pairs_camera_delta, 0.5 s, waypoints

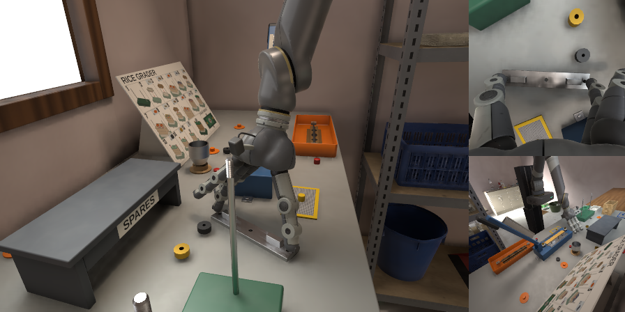R 32 119 545, -20 97 14, -72 -24 65, 152, tips 0 -92 176, 30 123 158, 0 90 178, -30 124 158. Base. Camera 356, -4 -92 -39

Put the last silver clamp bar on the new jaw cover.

position x=+0 y=+0 z=+0 rotation rx=+0.1 ry=+0.0 rz=+0.0 grip=-18 thumb thumb_x=+0 thumb_y=+13 thumb_z=+0 index index_x=+0 index_y=+2 index_z=-1 middle middle_x=+0 middle_y=-13 middle_z=+0 ring ring_x=+0 ring_y=+1 ring_z=-1 | base forward=+0 left=+0 turn_left=+0.0
